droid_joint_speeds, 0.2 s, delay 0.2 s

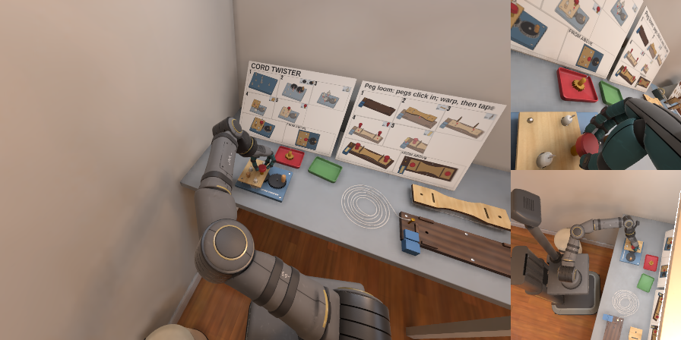R joints 99 -70 96 77 33 77 75, 493 208 75, 0 0 -100, 41 -91 0, 24, tips 7 20 104, 21 56 105, 4 58 106. Torso joints 469. Base. Head 7 50. Camera 17 170 617, 64 8 -76, 13 -99 0

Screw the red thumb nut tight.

[-0.15, 0.15, -0.15, 0.11, -0.10, 0.09, -0.10, 0.51, 0.018, -0.041, 0.000, -0.003, 0.046, 0.000, 0.002, 0.046, -0.001, 0.000, 0.000, 0.000, 0.00, 0.00, 0.00]
